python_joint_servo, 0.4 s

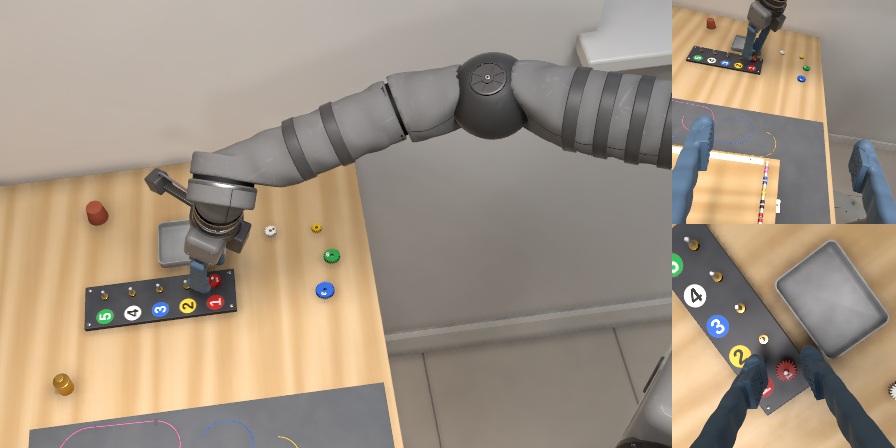R joints 85 -6 -110 42 -108 72 17, 702 60 46, 26 6 -96, 24 -97 0, 32. L joints -14 44 45 137 -113 105 -56, 367 318 261, 50 -66 -56, -77 -63 5, 124. Camera 115 507 1193, 34 -44 -83, -83 -56 -4
right.servo_j([1.487, -0.113, -1.920, 0.729, -1.885, 1.256, 0.303])
right.gripper.move(0.032)
left.servo_j([-0.252, 0.770, 0.781, 2.396, -1.969, 1.830, -0.971])
left.gripper.move(0.124)

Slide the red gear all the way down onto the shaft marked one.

right.servo_j([1.619, 0.005, -1.919, 1.027, -1.907, 1.312, 0.444])
